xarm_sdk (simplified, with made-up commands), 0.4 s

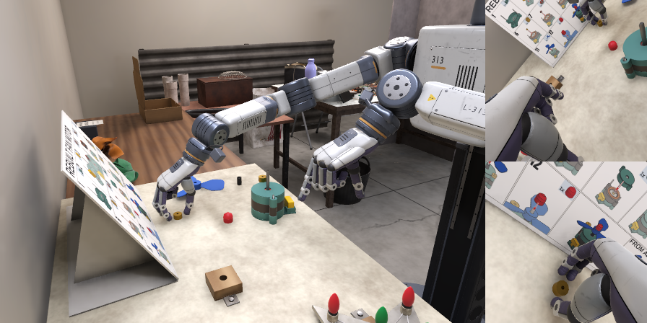R 798 -183 17, 0 0 -100, 100 0 0, 32, tips 15 23 124, 24 70 126, 6 70 125, -10 41 66, -22 39 60. L 550 96 143, 0 0 -100, -94 34 0, 71, tips 15 12 123, 15 -104 124, 6 -44 75, -10 -40 66, -22 -39 60. Base. Camera 942 578 462, -36 -85 -38, -92 40 -2
right.set_servo_cartesian([797.9, -182.5, 17.4, 179.8, 0.0, 90.2])
right.set_gripper_position(281)
right.move_thumb(14.9, 23.3, 124.0)
right.move_index(23.6, 69.9, 125.6)
right.move_middle(6.1, 70.1, 125.2)
right.move_ring(-10.1, 40.6, 65.9)
right.move_little(-21.5, 39.2, 59.5)
left.set_servo_cartesian([549.6, 95.9, 143.0, -179.9, -0.1, -109.7])
left.set_gripper_position(626)
left.move_thumb(15.0, 12.1, 123.0)
left.move_index(15.1, -103.5, 124.4)
left.move_middle(6.0, -43.6, 74.6)
left.move_ring(-9.8, -40.0, 66.1)
left.move_little(-21.5, -38.9, 59.5)
base.move(0.0, 0.0, 0.0)

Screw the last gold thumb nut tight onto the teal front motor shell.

right.set_servo_cartesian([797.9, -182.4, 14.7, 179.7, -0.1, 90.1])
right.set_gripper_position(221)
right.move_thumb(14.9, 26.8, 124.0)
right.move_index(23.6, 64.9, 125.6)
right.move_middle(6.1, 66.1, 125.2)
right.move_ring(-10.1, 40.6, 65.5)
right.move_little(-20.8, 39.3, 58.8)
left.set_servo_cartesian([549.5, 95.5, 142.9, -179.9, -0.1, -109.7])
left.move_thumb(15.1, 11.8, 123.4)
left.move_index(15.8, -105.7, 123.7)
left.move_middle(5.9, -43.4, 74.7)
left.move_ring(-9.8, -40.0, 66.2)
left.move_little(-21.3, -38.9, 59.5)
base.move(0.1, 0.0, 0.0)
